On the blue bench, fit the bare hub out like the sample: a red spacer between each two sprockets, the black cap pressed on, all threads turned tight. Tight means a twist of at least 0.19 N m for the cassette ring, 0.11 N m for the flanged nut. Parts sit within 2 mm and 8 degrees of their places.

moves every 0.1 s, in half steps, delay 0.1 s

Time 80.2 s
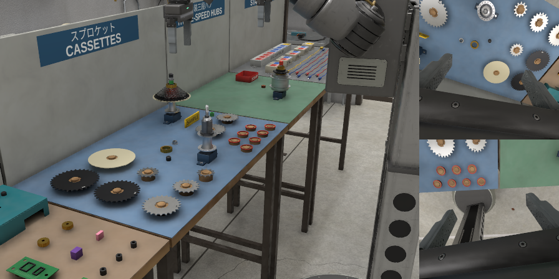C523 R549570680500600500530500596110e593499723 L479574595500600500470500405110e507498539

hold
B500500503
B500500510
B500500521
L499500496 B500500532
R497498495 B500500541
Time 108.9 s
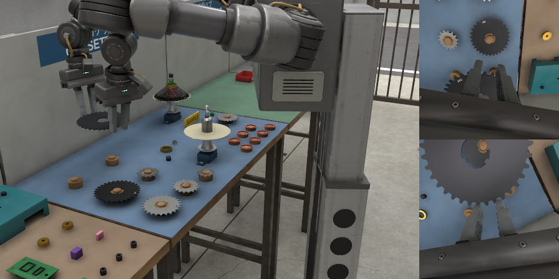C523 R417612556511599489426500433022e460522602 L442612529489599511426500432022e455527463

R512496489
hold
hold
B498500496
B491500485
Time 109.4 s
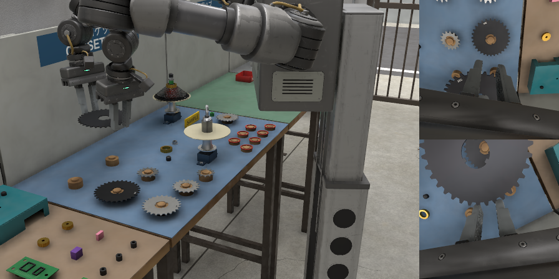C523 R418611556511599489426501433022e460521602 L443611529490599511426500432022e456526463

L496494509 B480501469
R515496495496498499500 L499492515 B471501455
B463502444
R517494494 L503490516 B458502436
B455503431
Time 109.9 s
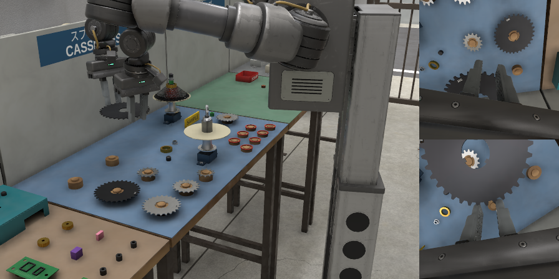C523 R434611577509599487416500445022e479521614 L454611547492599513417500445022e456526476

R509500486 B456503432
B458502435
B463502444
B471501454
R503500485 B481501469
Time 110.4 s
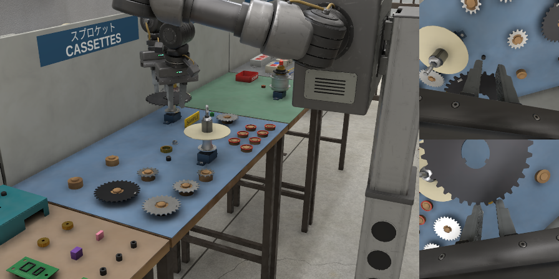C523 R466610604505599485406500466022e519521630 L478611569495599514406500466022e463526502

L490498508 B490500484
R494504481 L487500507
hold
L493498508
hold
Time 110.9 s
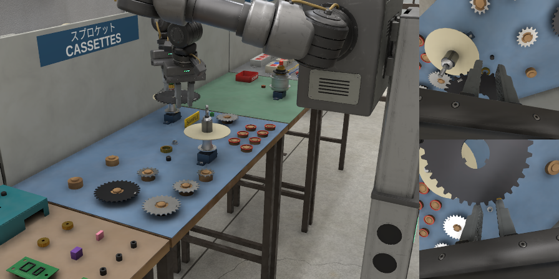C523 R470611607505599485405500470022e529521632 L481611572496599514405500470022e466526507

hold
B500500500
hold
hold
hold
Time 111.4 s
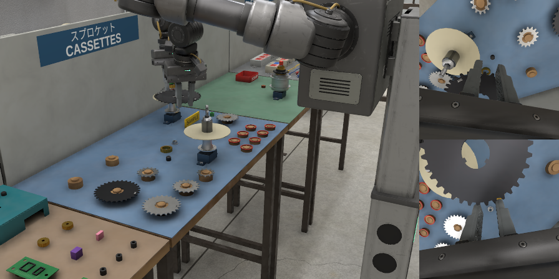C523 R471611607505599485405500470022e529521632 L482611572496599514405500470022e466526507

hold
hold
hold
hold
hold
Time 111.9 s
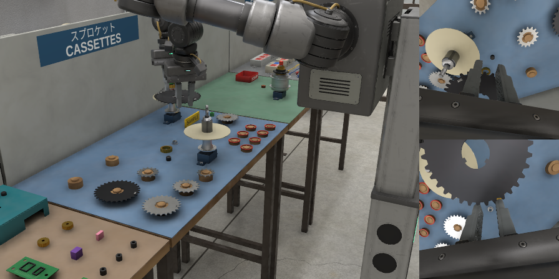C523 R471611607505599485405500470022e528521632 L482611572496599514405500470022e466526507

R525502492493498497500 L518494517502500502500
R549504499491498498500 L544494523e512478536
R575506508 L568498532502498502500e521470557
R589508513 L582504537502498502500e523478569
R587510512 L580508536
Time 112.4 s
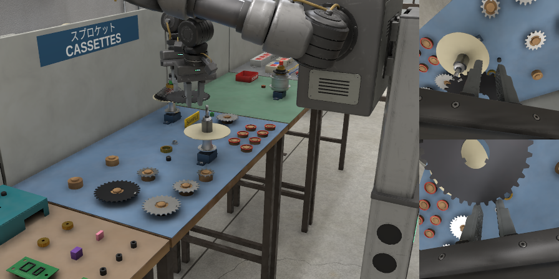C523 R480612610505598483405500470022e532519641 L491611574496599513405500469022e468523513

R571516505 L566514529
R546526496495496497500 L539524520
R525538491 L519536514
R512546487 L505544511
R508552488 L500548510
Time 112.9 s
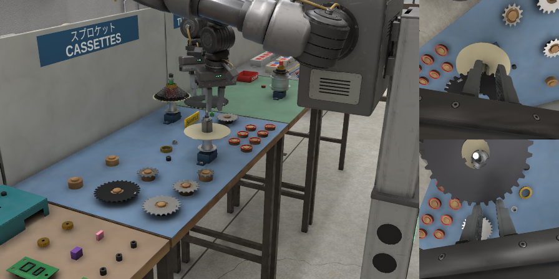C523 R492618613505598483405500469022e538520654 L503618578496599513405500469022e471525526

R506552489 L498548511
R505548487 L498546511
R505538487 L498536511
R505528487 L498524509
R503516487 L496512509
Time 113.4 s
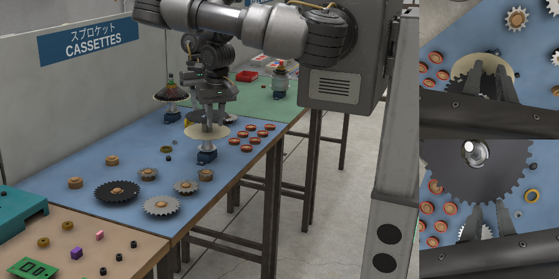C523 R492629613506598483405500469022e535528654 L504629578496599513405500469022e469535528

R505510487 L496506509
R505508487 L496504511
R505506487 L496504511
hold
hold
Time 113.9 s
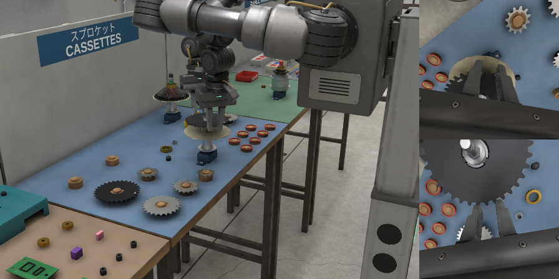C523 R492632613505598483405500469022e534531654 L504632578496599513405500469022e469538528

R505500487
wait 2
R505512487 L498510509e501504504
R505526487 L498524509
R505536487 L496532511
R505536487 L496532511
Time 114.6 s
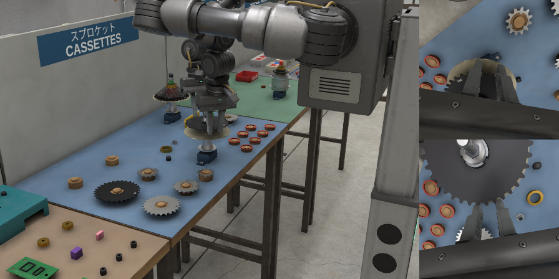C523 R492636613505598483405500469022e534532654 L504635578496599513405500469022e469539529

R503524487e494516493 L496522509
R505512487 L498512509
R503504493 L500502502
R502500500 L501496496
R499498506498500498500 L502494491
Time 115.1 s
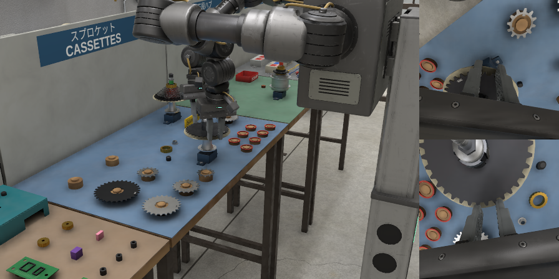C523 R492640613506598482405500469022e533536653 L504640578496599514405500469022e469544529

R498494511 L503492487
R497482513 L505484487
R499472513 L501474485
R514474507 L486470481
R533482501500502500500 L470472474500502500500
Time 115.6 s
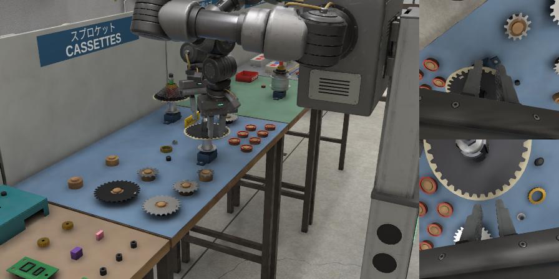C523 R492636616506598482405500469022e534534654 L504636575495599515405500469022e468542527

R548488496500510502500 L454474467498512498500
R552488495502518502500 L449474462496524499500e485472434
R554490494504528501500 L447472463494532499500e490466437
R556494496506534501500 L447472463492536500538
R559498497508538500500e517492521 L446472461492536500500
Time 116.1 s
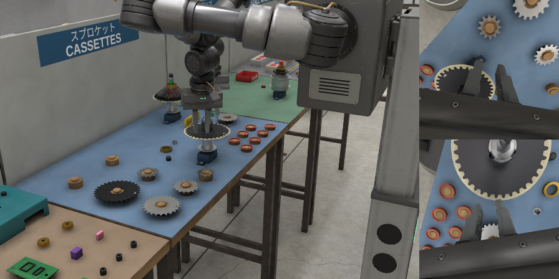C523 R504634615502599483401499483022e539530662 L492629566498599512401500485022e465535513

R557502498508538498532e511494514 L446472461492536500500
R554508496506538499500e509500512 L446472461494536499500
R554512496506538499500 L446472461494536499500
R555518498508538498500 L444472461492536502500
R551524497508538498500 L446472461492536502500
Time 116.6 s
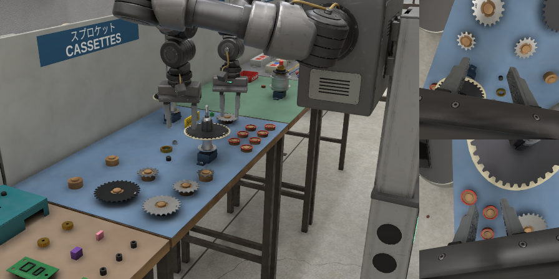C523 R518635614498599489401500516043e543530666 L479622557501600506401500517060e464529499

R547532498505538497500 L444472461493536504500
R543538499505538497500 L444472461495534503500
R536546498507538496500 L451476466495528503500
R528548498507538496500 L459478470496520501500
R520552500507538496500 L469484478
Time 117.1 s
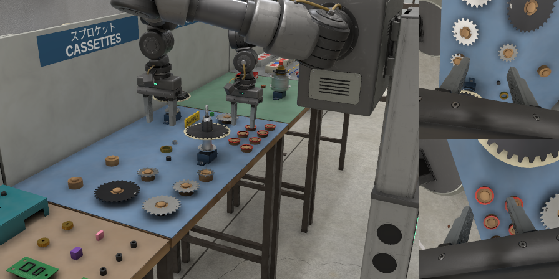C523 R528644614498600496412500547054e540537665 L466615547500600501410500543060e465524491

R516554500505536497500e484544483 L479488486
R511552502503528497500 L489494494
R506542501502516498500
R502532500
R500522500500502500500
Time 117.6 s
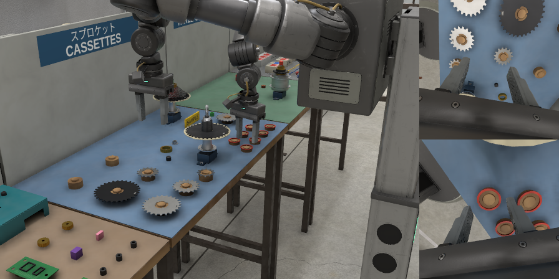C523 R531656614500600500425500566054e537548662 L462613545500600500411500545060e466522488

hold
hold
hold
R500510500
R500522500e503526503
R500522500e505532505
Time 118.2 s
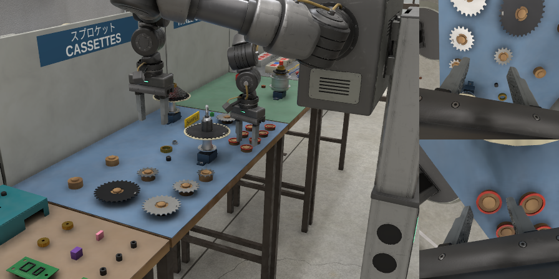C523 R531659614500600500426500567054e537551662 L462613545500600500411500545060e466522488

R500512500e508528510
hold
hold
hold
R500500500500500500460
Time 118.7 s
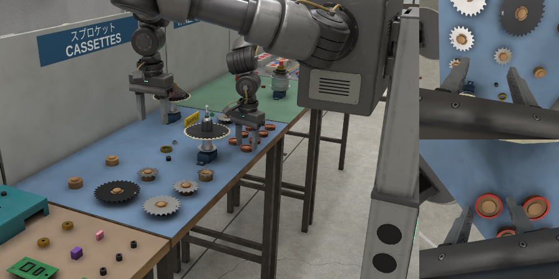C523 R531662614500600500426500567054e538557663 L462613545500600500411500545060e466522488

R500500500500500500460
R500500500500500500460
R500500500500500500460
R500494500
R500466498
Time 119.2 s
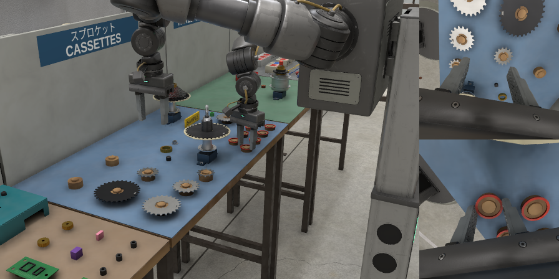C523 R531662614500600500426500567040e538557663 L462613545500600500411500545060e466522488

R498434498
R491410496
R483400489
R472398486e499408484
R465402481e497410476 Le503494503
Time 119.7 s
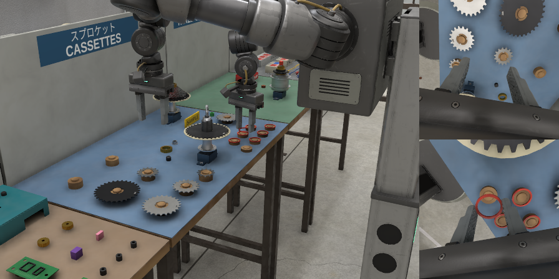C523 R529643613500600500426500567040e538544664 L462613545500600500411500545060e466522488

R456406475
R448410470
R442420468
R435426465
R428434461
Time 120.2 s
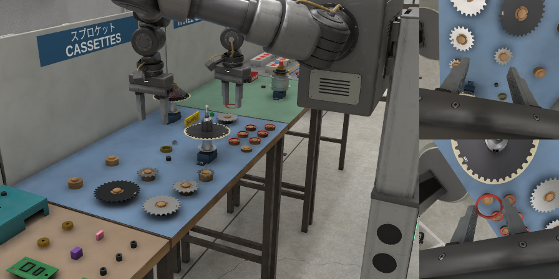C523 R516621606500600500426500567040e538524657 L462613545500600500411500545060e466521488

R423444458
R427468459e478480437
R435492465
R458514478
R481524490
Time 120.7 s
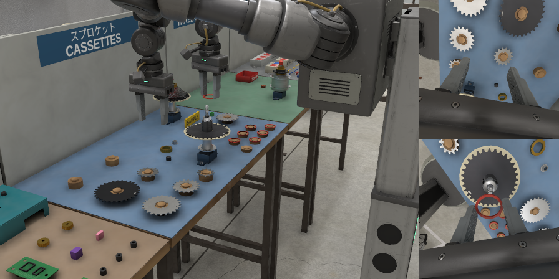C523 R499612596500600500426500567040e533518643 L462613545500600500411500545060e466521488

R496520499
R500508502
hold
hold
hold
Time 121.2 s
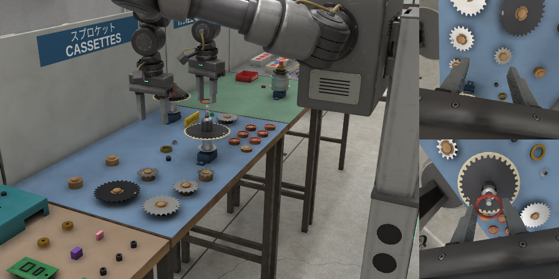C523 R498615596500600500426500567040e531520641 L462613545500600500411500545060e466521488

R500524500
R502548500
R502560502
R500554502
R500542500
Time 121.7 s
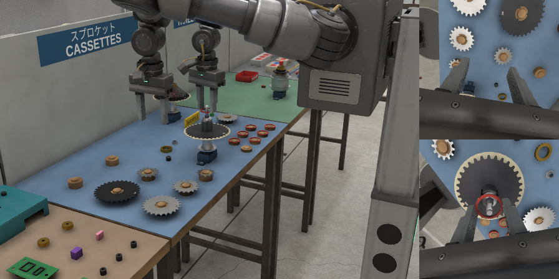C523 R498624596500600500426500567040e530526641 L462613545500600500411500545060e466521488

R502530500
R502516500
R500508500
R500506500
R500508500
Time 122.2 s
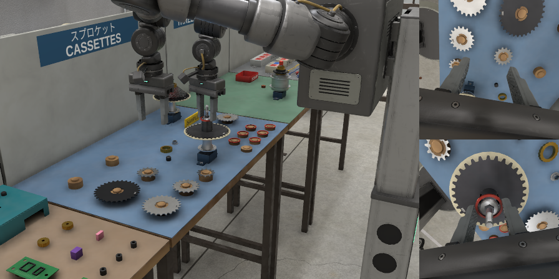C523 R498630596500600500426500567040e528531641 L462613545500600500411500545060e466521488

hold
hold
hold
R500514500e496506493
R500530500e494516493
R500540500
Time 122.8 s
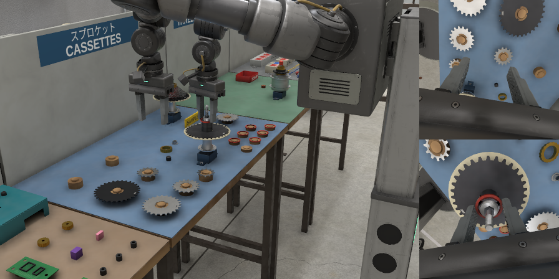C523 R498632596500600500426500567040e528532640 L462613545500600500411500545060e466521488

R500538500
R502528500
R500514500500500500514
hold
hold
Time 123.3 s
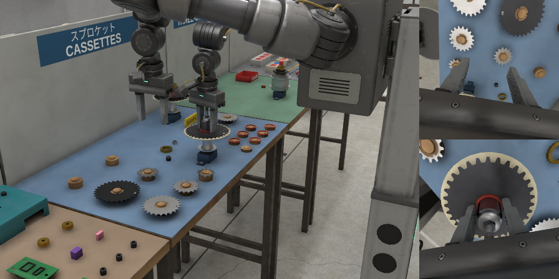C523 R498639596500600500426500567040e527538639 L462613545500600500411500545060e466521488

hold
hold
hold
hold
hold
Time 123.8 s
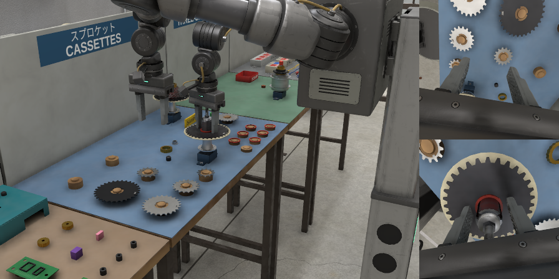C523 R498639596500600500426500567054e527538639 L462613545500600500411500545060e466521488

R502496500 L498500502
R502484500 L488498519
R500466500 L476494538500504500500
R498442502 L462490562503516497500
R495422503498504502500 L453488576509528496462
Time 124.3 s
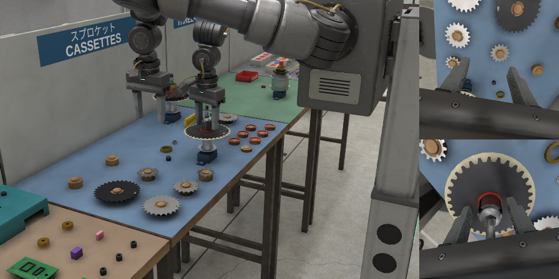C523 R498635595500600500426500567054e527536640 L459613550501600500412500547060e466521492

R491404504495508505500e522432518 L449486585511534494500
R482394504492512508468e530426524 L447486583513536493500
R470396511492514508500 L449486583510536492500
R453404519492516508500 L450486581510536492500
R430430528492516508500 L455488575508532492500
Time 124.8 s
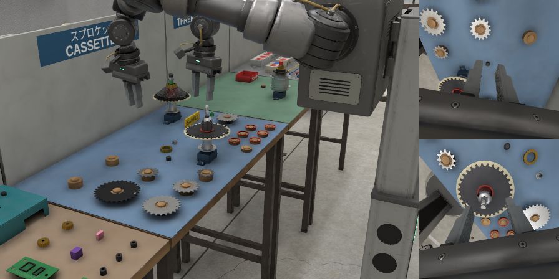C523 R493611597494600495432500573043e533520644 L446609570509599508429501571022e467522509

R414460537492516510500 L459492564507526494500
R414494535492514510500 L470494548503516497500
R423514531493510508500 L478494531
R445524522497506505500 L489496515
R466520514
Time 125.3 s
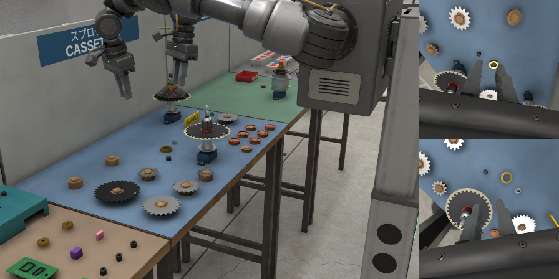C523 R474605605487599489440501580022e534519645 L438607583515598510442501581022e472525530

R485512505
hold
R500502500
hold
hold
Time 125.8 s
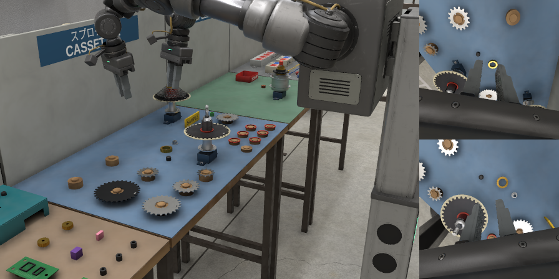C523 R471608607486598490441500581022e532522644 L438607583514598510441500581022e473526531

B501500504
B503500516
B505500532
R497500495 L497500495 B508500548
L496502493502498500500 B510501560
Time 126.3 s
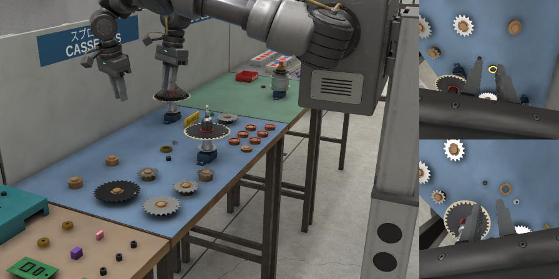C523 R466607599486598489436500577022e527522641 L435607574513599510436501577022e472526526

L496500493 B511501567
R499500496 B512501569
L502498500 B512501567
B510501561
B508501552
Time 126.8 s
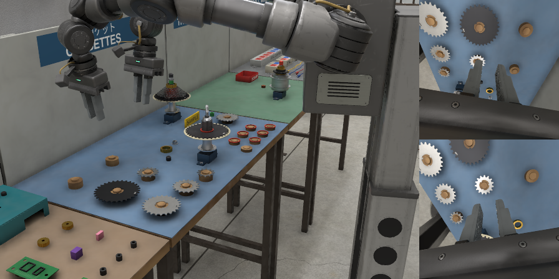C523 R450608565490599486419500559022e500522622 L426607532510598514419500558022e475525496

B506500538
L503498503 B504500521
R501500506e502492500
Re502492502 L502498510498502500500
R502498508
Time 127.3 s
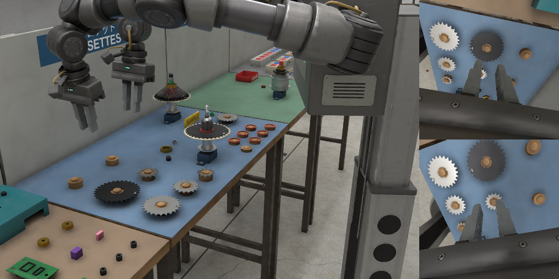C523 R447608551491599485414500551022e488522610 L426607516509598515414500550022e479525482

hold
L499500496
hold
R500500498
hold
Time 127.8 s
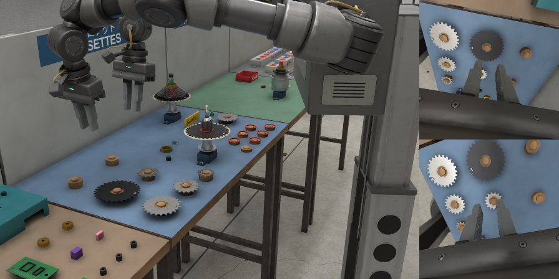C523 R447608552491599485414500551022e489521611 L426607517509599515414500551022e479525483

hold
R500526500 L500526500
R500556498 L500556498
R499588496 L499590496
R497606497 L497606495
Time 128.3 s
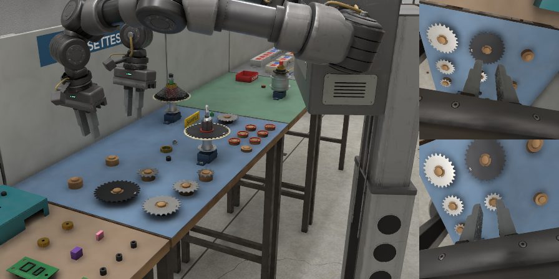C523 R447614552491599485414500551022e488525610 L427614517509599514414500551022e478529483

R497616497 L497614497
R498612498e491572486 L498610498
R502602498 L502602498
R502584498 L501586496
R500562498 L499564496500498502500
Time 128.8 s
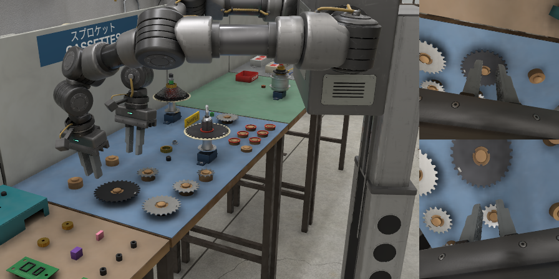C523 R447642551492599485414500551022e485543607 L426641516509598515414501551022e476547484

R500544498 L500544500
R500522500 L500522500
hold
hold
hold
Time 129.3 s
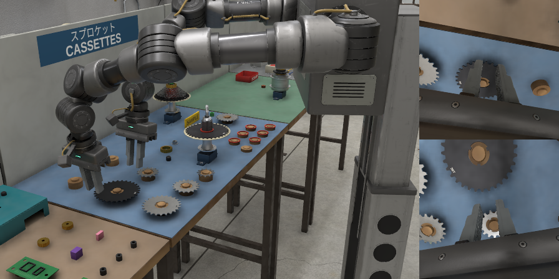C523 R446649551491598485414500551022e485551605 L426649516509599515414500551022e476555486

hold
R500522498 L500520502
R499542496 L503540505
R499552494 L504552507
R495544495 L503546503
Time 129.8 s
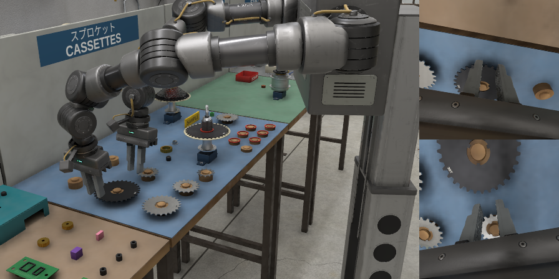C523 R446654550491599485414500551022e485554604 L427654517509598515414500551022e476558487

R497534495 L503534503
R497522495 L503522505
R497512495 L506512507
R496506493 L506506507
R495502489 L506500511
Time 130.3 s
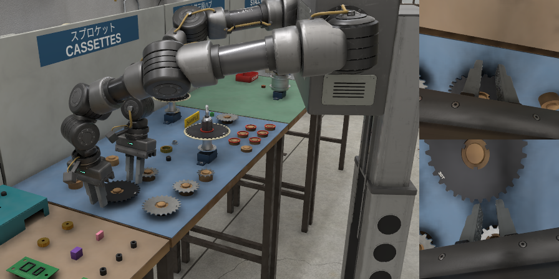C523 R445661549491599485414500551022e486560600 L427661518509599515414500551022e477564490

R493498485 L507500513
R495498489 L506498511
R495498489 L506500511
hold
hold
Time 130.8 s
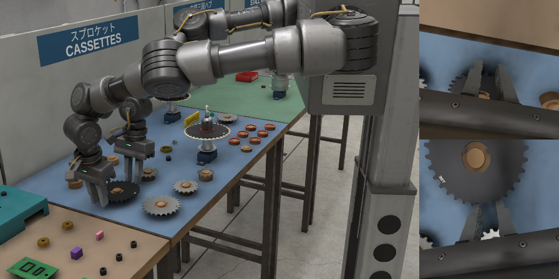C523 R445661548492599486414500551022e486561598 L428661519508599514413500550022e477564490

R496494491 L507498513
R496488491 L507492513
R498470492 L507474515
R501450496497498503500e494458520 L512456518
R508432508497496503500e492442539 L523436530503498497500
R517424523497492503500e492430555 L534426542503494497500
